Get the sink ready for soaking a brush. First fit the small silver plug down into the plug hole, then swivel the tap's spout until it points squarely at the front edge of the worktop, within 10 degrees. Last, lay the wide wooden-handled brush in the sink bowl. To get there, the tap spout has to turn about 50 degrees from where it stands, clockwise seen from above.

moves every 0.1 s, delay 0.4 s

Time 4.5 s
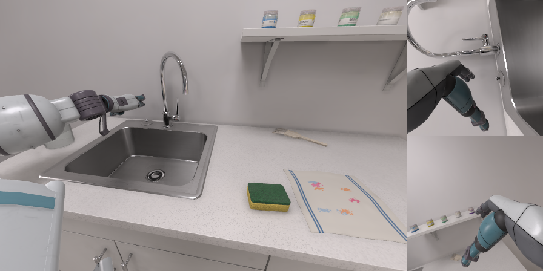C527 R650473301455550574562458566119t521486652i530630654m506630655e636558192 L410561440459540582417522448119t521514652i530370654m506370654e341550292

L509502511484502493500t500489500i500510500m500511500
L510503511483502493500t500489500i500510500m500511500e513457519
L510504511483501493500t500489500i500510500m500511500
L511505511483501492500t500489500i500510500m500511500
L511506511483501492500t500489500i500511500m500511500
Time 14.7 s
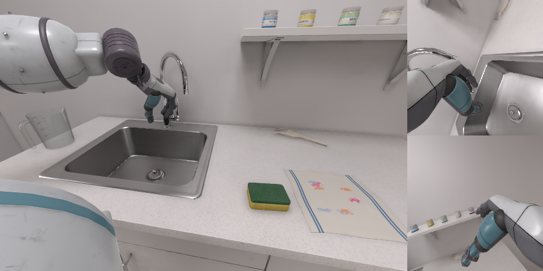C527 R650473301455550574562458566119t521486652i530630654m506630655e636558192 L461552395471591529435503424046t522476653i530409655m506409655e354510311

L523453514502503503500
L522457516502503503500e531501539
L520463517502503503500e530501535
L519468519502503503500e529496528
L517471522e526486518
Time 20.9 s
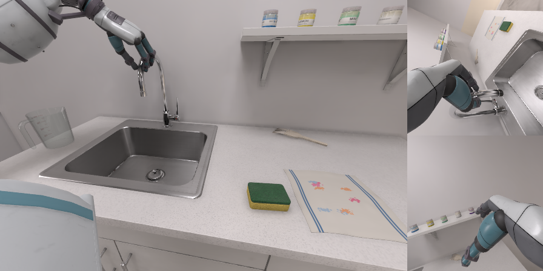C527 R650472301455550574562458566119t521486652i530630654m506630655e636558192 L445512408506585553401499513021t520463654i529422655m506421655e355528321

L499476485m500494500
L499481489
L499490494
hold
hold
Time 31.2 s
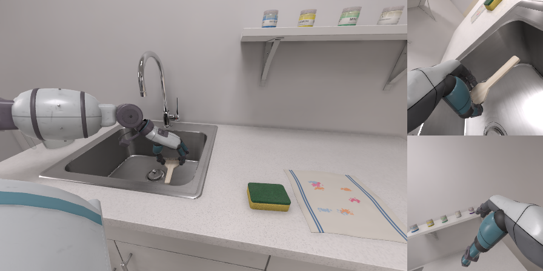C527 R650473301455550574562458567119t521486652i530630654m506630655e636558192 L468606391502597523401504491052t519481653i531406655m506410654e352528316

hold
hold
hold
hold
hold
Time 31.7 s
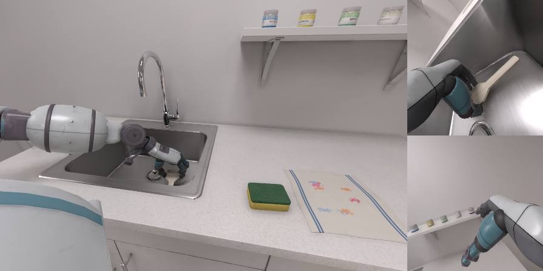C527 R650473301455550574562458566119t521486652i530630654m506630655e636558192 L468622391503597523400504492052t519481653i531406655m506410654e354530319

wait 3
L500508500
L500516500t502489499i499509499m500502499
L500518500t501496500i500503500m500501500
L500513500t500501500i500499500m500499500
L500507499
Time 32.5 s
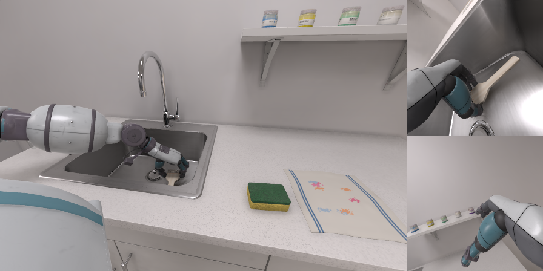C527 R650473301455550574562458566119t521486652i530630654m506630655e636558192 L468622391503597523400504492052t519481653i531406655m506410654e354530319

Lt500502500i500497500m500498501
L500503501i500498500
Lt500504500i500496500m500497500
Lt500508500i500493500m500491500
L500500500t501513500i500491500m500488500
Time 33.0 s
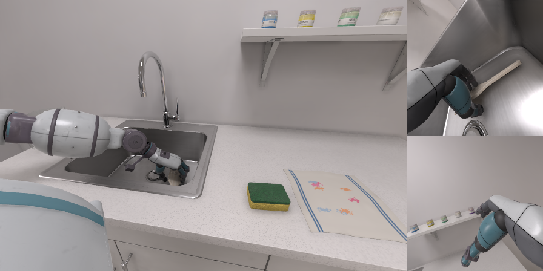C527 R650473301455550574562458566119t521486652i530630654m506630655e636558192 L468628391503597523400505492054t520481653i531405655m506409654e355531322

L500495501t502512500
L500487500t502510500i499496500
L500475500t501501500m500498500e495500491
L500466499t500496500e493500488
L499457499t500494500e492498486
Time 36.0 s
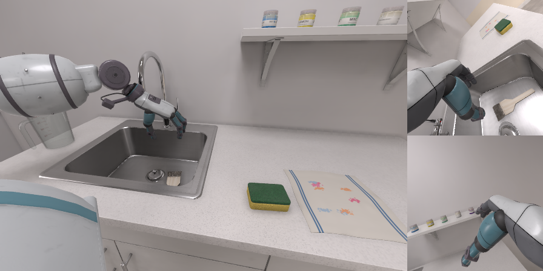C527 R650473301455550574562458566119t521486652i530630654m506630655e636558192 L467571389504597523400506492075t521490653i530395655m506395654e349527310

done
